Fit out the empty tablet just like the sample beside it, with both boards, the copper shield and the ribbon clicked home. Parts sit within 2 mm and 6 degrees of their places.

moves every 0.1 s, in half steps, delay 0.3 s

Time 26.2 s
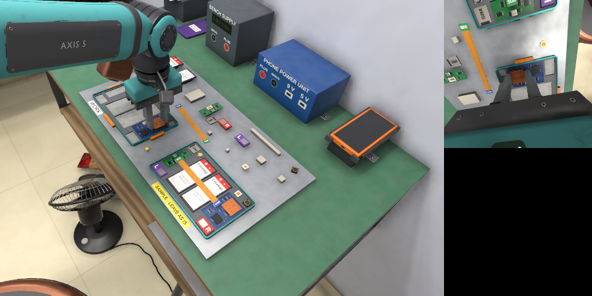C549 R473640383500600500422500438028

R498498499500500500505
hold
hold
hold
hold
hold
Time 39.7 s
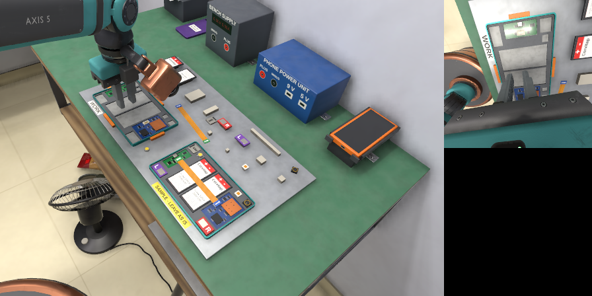C549 R457634388499600500570500572020

R547504408499486499500
R536508431499488498500
R524510450
R514510472
hold
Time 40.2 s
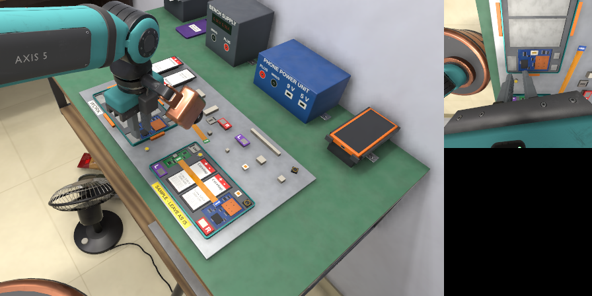C549 R468635368499600500561500579020

R501502494
hold
hold
hold
hold
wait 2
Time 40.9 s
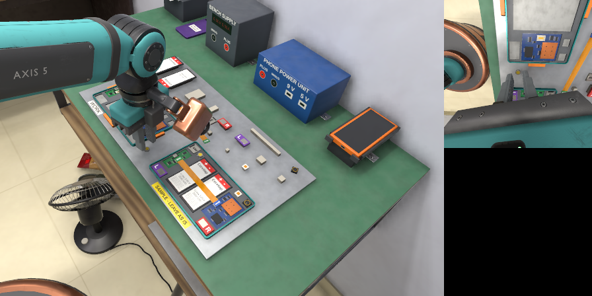C549 R470637364500600500560500580020

R499504498
R499512498
R499518498
R499520498
R499516498
R499512498
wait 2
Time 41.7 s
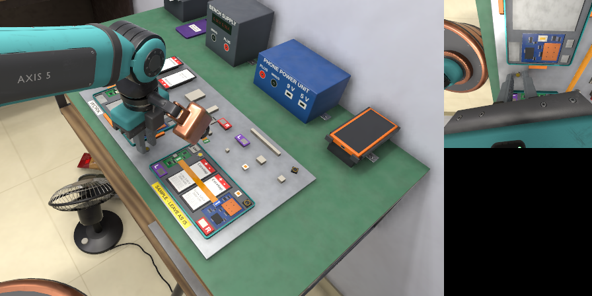C549 R470640365500600500560500580020

hold
R499498498502500499490
hold
hold
hold
hold
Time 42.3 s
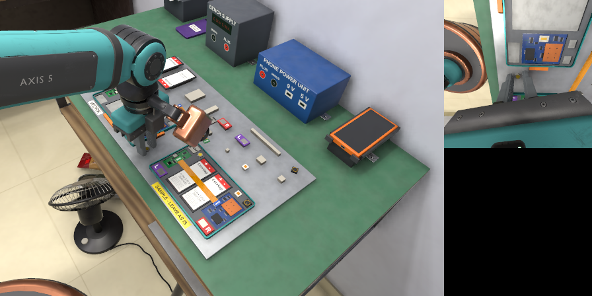C549 R470641365500600500560500580011

hold
R499484498
R497472500500498500500
R496466508500492500500
R493468520500482500500
R487472544500466500500
R480478567500448500500
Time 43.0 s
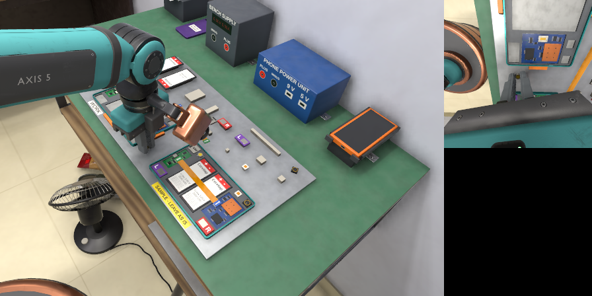C549 R469639365500600500559500581011

R475486590500432500500
R471492607501420502500
R469496617501414502500
R468496619500410502500
R468498619502410500500
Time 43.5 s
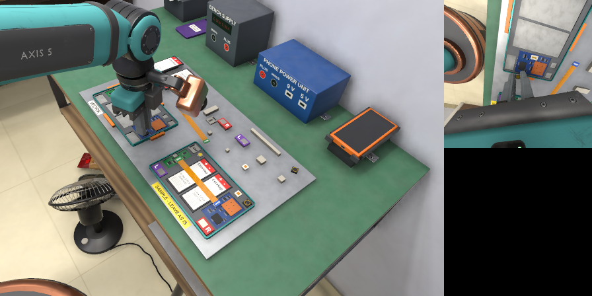C549 R466634379500600500524500597011

R469498616502412500500
R470502607502420500500
R473506594502430501500
R479512571502446501500
R488514548502462501500
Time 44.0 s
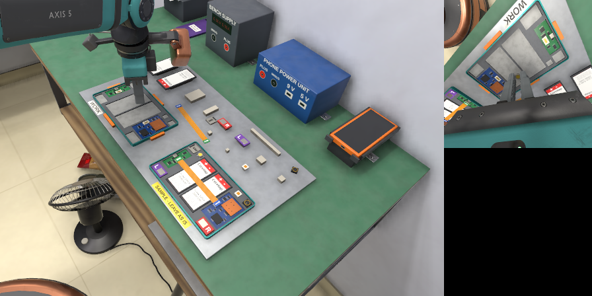C549 R460634402500600499467501594011

R494512524502480501500
R497508510
hold
hold
hold
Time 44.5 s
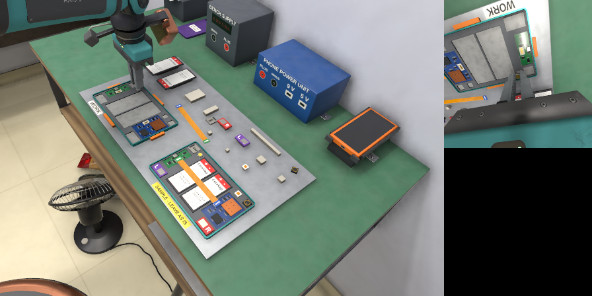C549 R457637415500600500438500578011

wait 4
R497504498
R497510498
R497514498
R500512497
hold
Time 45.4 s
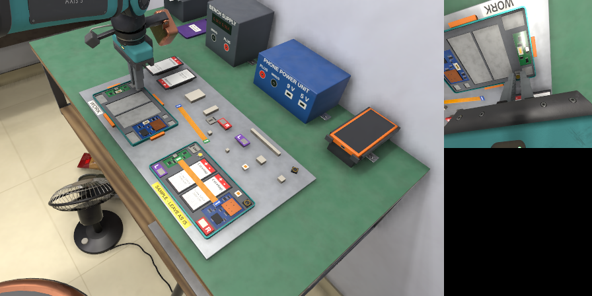C549 R456638415500600500438500579011

hold
hold
R498498499500498500506
hold
hold
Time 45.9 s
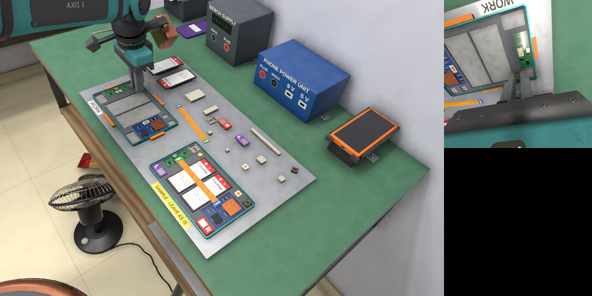C549 R456640415500600500438500579011

hold
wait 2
R500488497
R501478496
R507466491
R518462481500500500503
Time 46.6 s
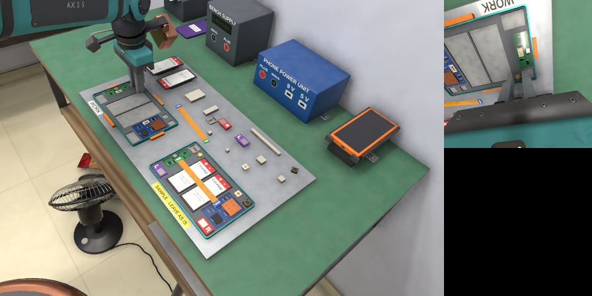C549 R456640415500600500437500578017

R537466463
R555474447
R573484428
R586490418
R595496409
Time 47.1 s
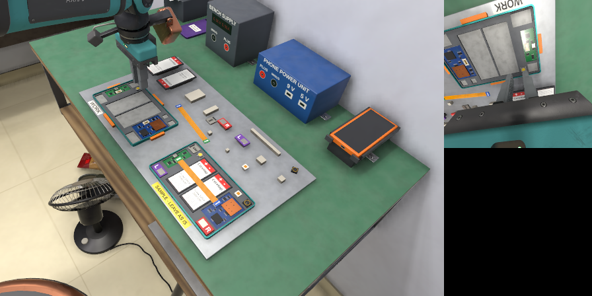C549 R463634409500600500438500578020

R599496405
R600498403
R600498403
R599498405
R599496405
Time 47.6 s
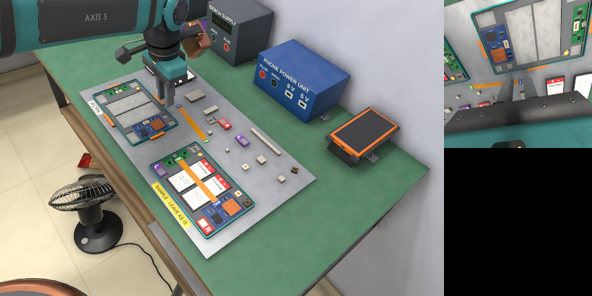C549 R483633390499600500438499578020

R599496405
R601498404
R600498406
R596498408
R588500414
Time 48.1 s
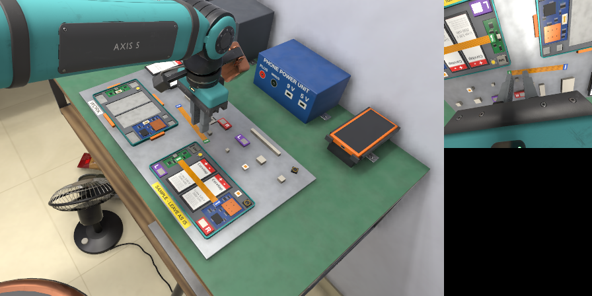C549 R502633373499600500438499578020

R577500426
R560502443
R541502461
R522502479
R509500489
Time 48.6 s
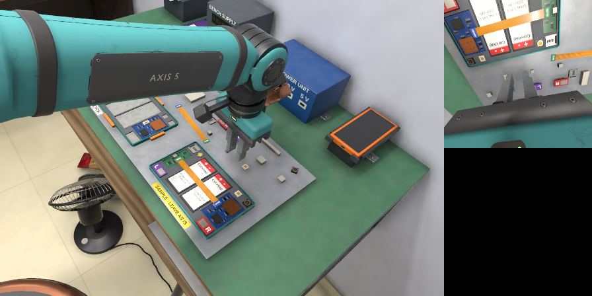C549 R521634355499600500438499578020

hold
hold
R498498499
hold
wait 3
R498504499
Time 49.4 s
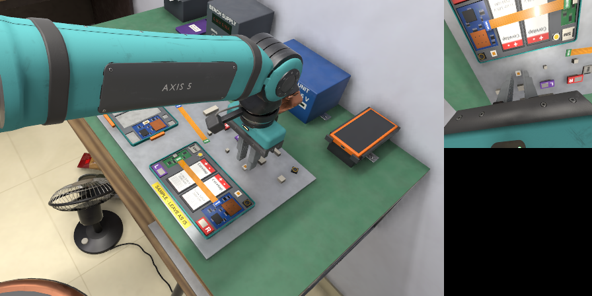C549 R523634353500600500438500578020

R498510499
R498518499
R498520499
R497518498
R497512498
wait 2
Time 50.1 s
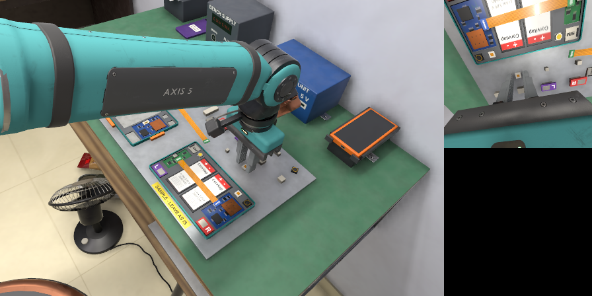C549 R523638353500600500437500578020

hold
R498498499501500498490
hold
hold
R500496497500500500497
hold
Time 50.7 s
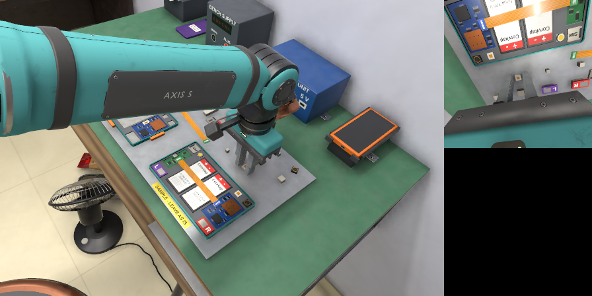C549 R523639353500600500437500578012

hold
R500498500
hold
hold
hold
hold
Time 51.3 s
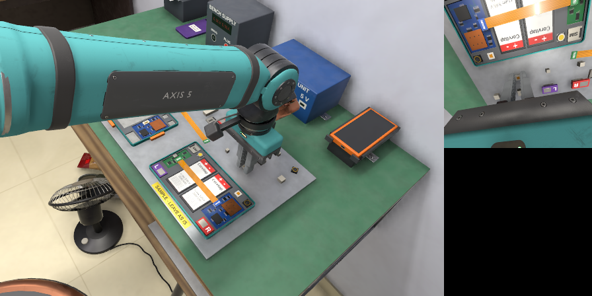C549 R523639353500600500437500578011

R498488499
R496480499
R489476504
R480478512
R463482527
R447484540
R429488553
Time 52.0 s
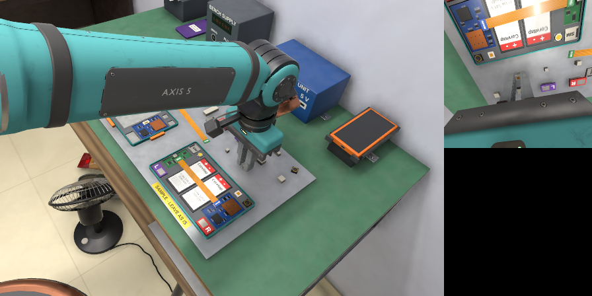C549 R522636354500600500437500578011

R416494563
R408496570
R406498573
R404496572502498501500
R404496572
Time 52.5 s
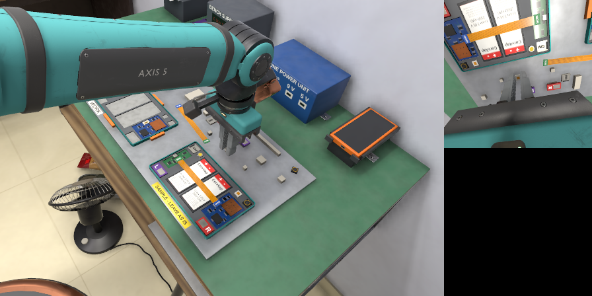C549 R509634364500600500437500578011

R404496572
R406498571
R416502565
R426506556
R445510543
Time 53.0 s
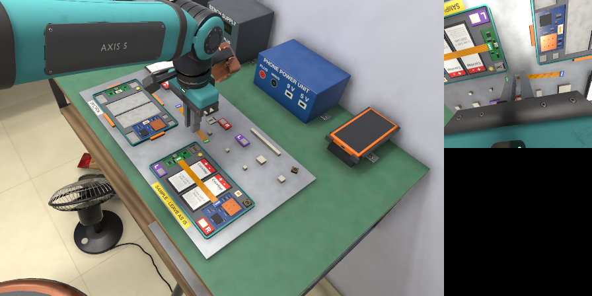C549 R488634381500600500437500577011

R460514527
R479514514
R489510504
hold
R498500499
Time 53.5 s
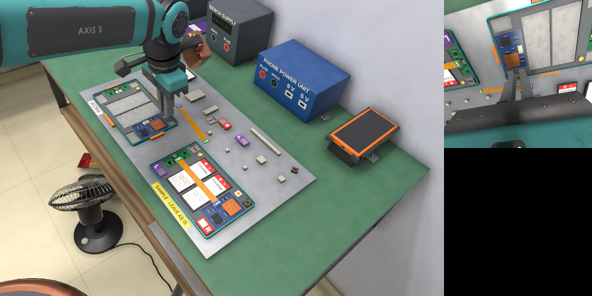C549 R476637390500600500437500577011

hold
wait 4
R500504497500502500500
R500510497
R500514497500504500500
R498512499
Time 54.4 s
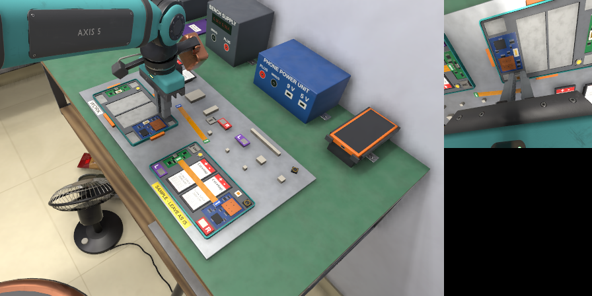C549 R476638390500600500437500578011

hold
hold
hold
R500498497500500500506
hold
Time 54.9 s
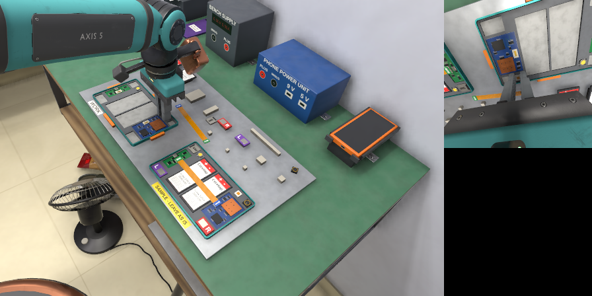C549 R476640390500600500438500579011

hold
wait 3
R498488499
R498478499
R498468509
R497464520501500498537
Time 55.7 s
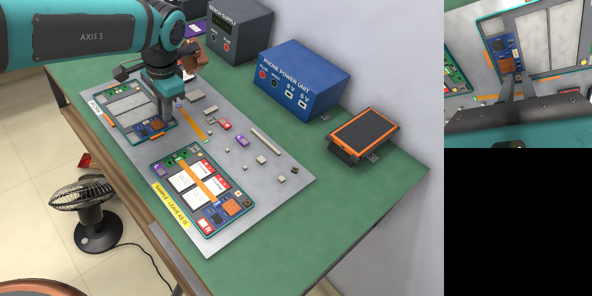C549 R476640390500600500438500579017

R494468543
R491474567
R489484588
R487492604500498500500
R487496614
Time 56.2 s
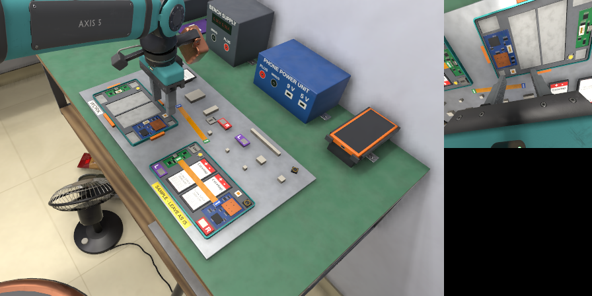C549 R475634398500600500438500579054

R484498617
R486496617
R486496614
R488498605
R488500592
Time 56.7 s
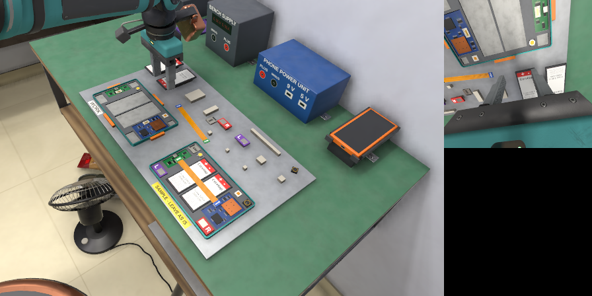C549 R473633423500600500438500578054

R491502569
R494502546
R497500523
R498500509
hold
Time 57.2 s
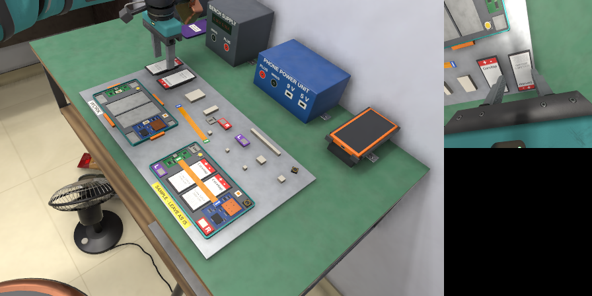C549 R471634439500600500438500578054

hold
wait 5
R500502497
R498510496
R497518498
R497520498
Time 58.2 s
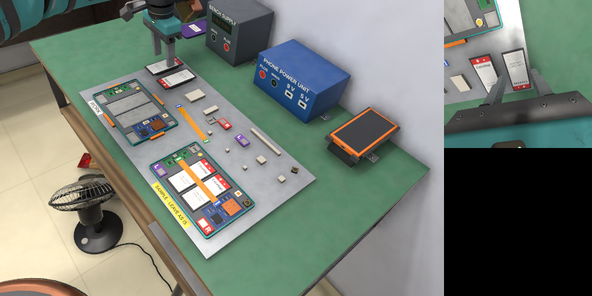C549 R471635440500600500438500578054

R498516499
R500510497
hold
hold
hold
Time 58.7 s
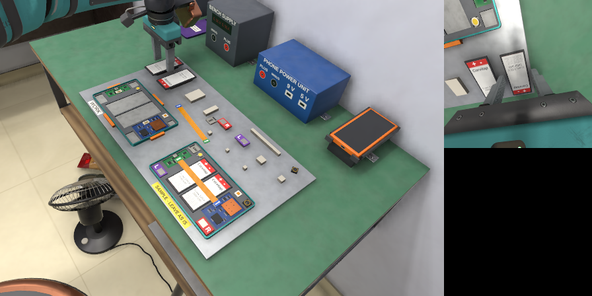C549 R470639440500600500438500578054

R498496499500500500489
hold
hold
hold
hold
hold
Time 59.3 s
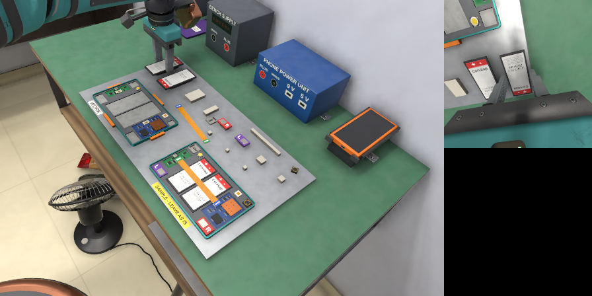C549 R470639440500600500438500578046

R500488497
R498480496
R496474489
R491476480
R483478463
R475482444
R466488427
R460492415
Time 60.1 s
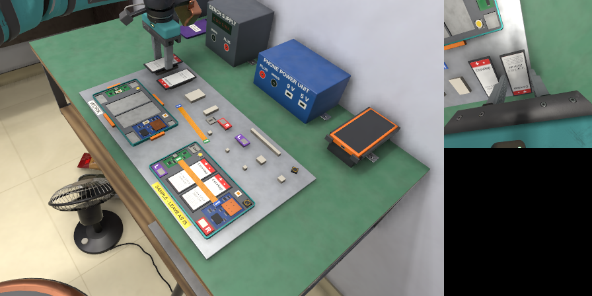C549 R470636438500600500438500578046

R458496408
R456496404
R456496404
R457496407
R461500415
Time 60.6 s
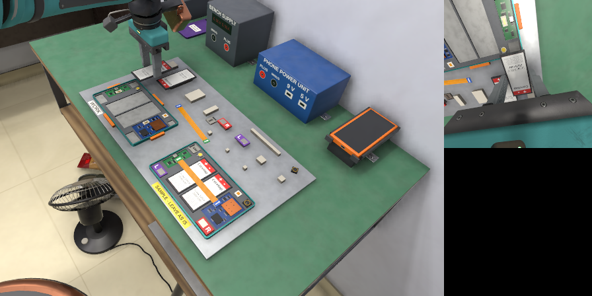C549 R462634421500600500438500578046

R466506424
R472512442
R481514459
R489512476
R494508488
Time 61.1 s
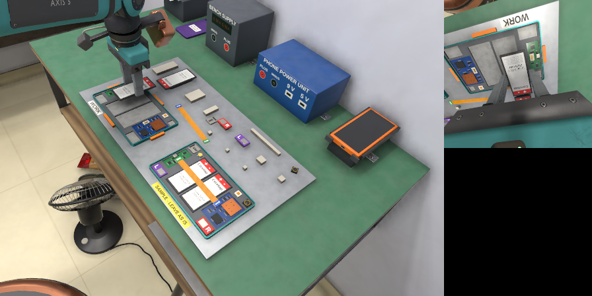C549 R454635404500600500438500578046

hold
hold
hold
hold
hold
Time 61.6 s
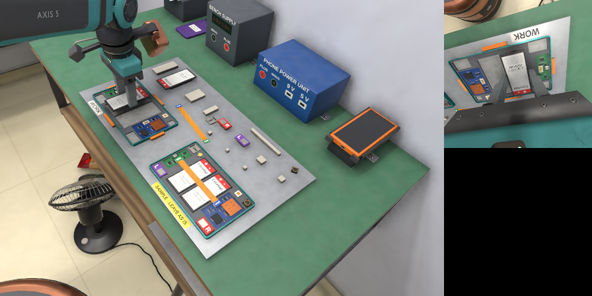C549 R453637401500600500438500578046

hold
hold
R500504497
R500512497
R500514497
R498512499
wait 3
R500498497500500500506
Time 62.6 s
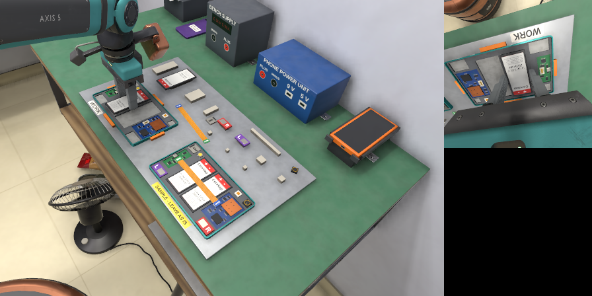C549 R453640401500600500438500578046

hold
hold
hold
hold
hold
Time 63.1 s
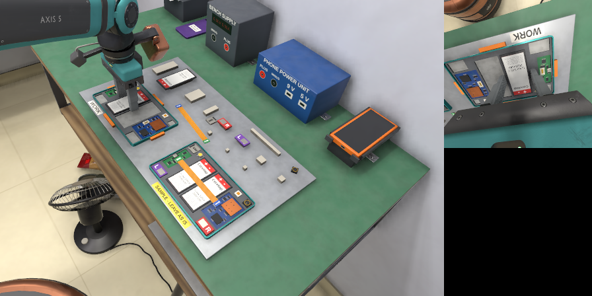C549 R453640401500600500438500578052

R498490499
R498482499
hold
hold
R501496498
R501496498500500500478
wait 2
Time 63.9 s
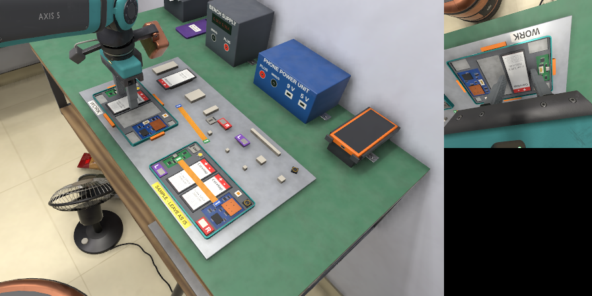C549 R453638401500600500438500578052

hold
R498498499
R498504499
R498510499
R500512497
R500512497
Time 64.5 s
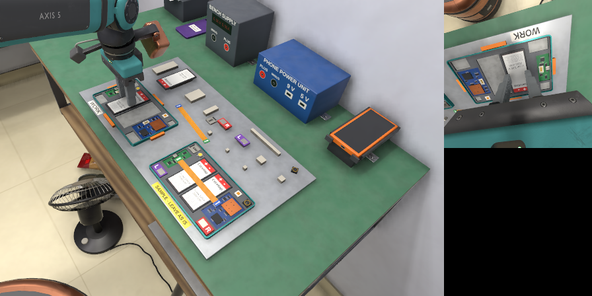C549 R453639401500600500438500578030

R500508497
R498510496
R498512496
hold
hold
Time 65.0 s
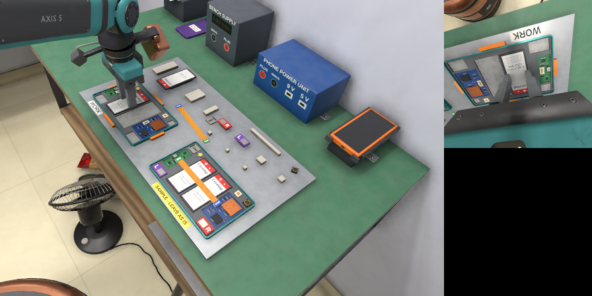C549 R453640401500600500438500578030

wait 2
R500496497
R500482497
R505470504500500500500
R514462511500500500525
R530466526
R547472540
R563482555
R574490564
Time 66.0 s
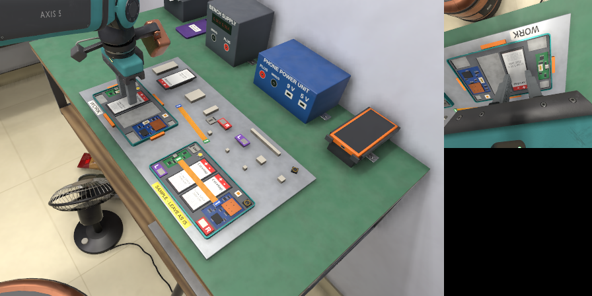C549 R455635403500600500438500578055

R581496569
R581498569
R574498564
R565498556
R549500541
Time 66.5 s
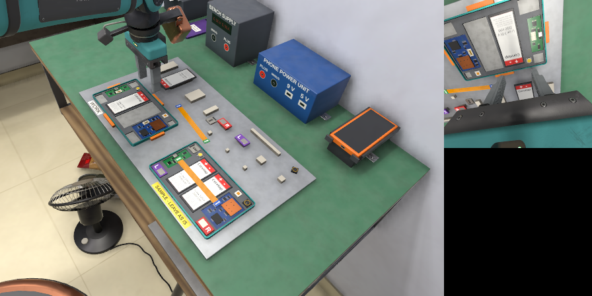C549 R468634415500600499438500578055

R536502529
R519502515
hold
hold
hold
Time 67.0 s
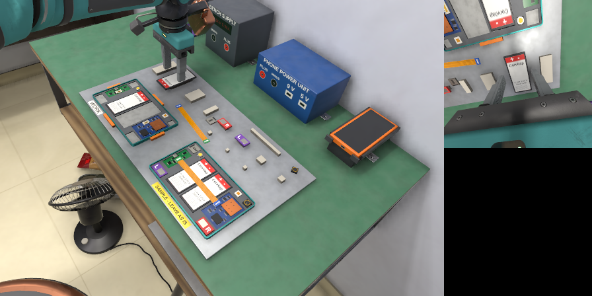C549 R480634425500600499438500578055

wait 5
R497504498
R497510498
R497518498
R498520499
R498516499
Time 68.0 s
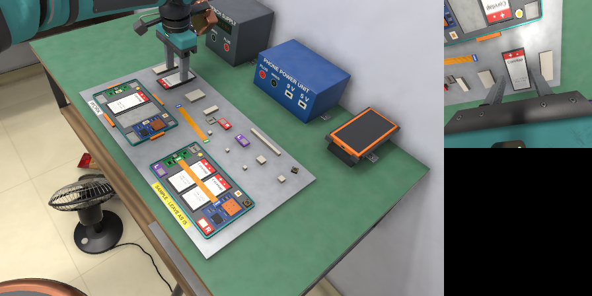C549 R481635426500600500438500578055

R498510499
hold
R500500497
hold
R500498497500500500489
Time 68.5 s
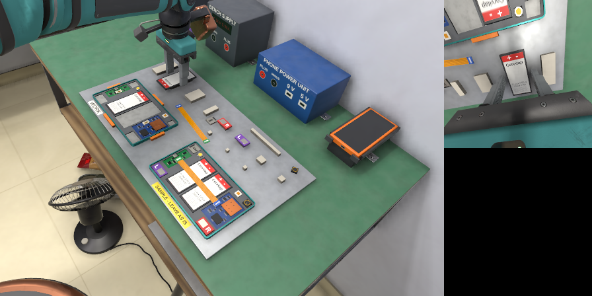C549 R480639426500600500438500578055

hold
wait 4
R498488499
R498480496
R497474495501492498500
R493476489501480498500
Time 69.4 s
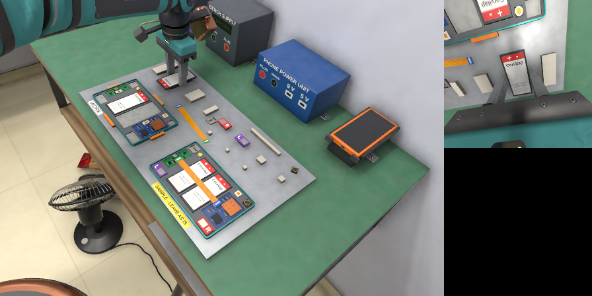C549 R480639426500600500438500578046

R489480481500458500500
R485482474500440500500
R483486466501420501500
R479490463501406502500
R477496458500398500500
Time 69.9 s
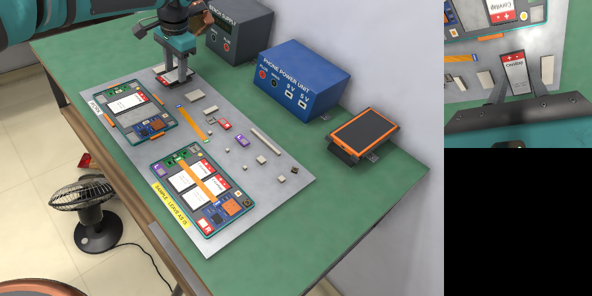C549 R479635424500600500424500565046

R475498456500394500500
R475496457500392500500
R476496457500390500500
R475496457500390500500
R476498457500392500500
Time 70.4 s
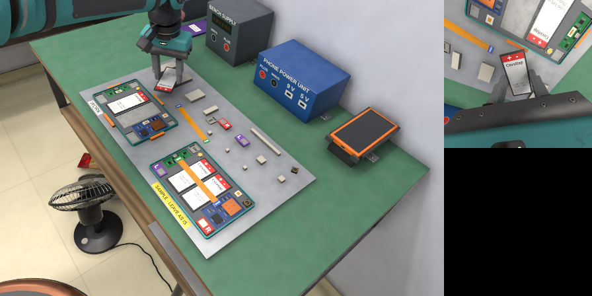C549 R475634417500600500400500505046

R476496455500392500500
R474496456499392502500
R475496455499392502500
R473498456500392500500
R476498456500392500500
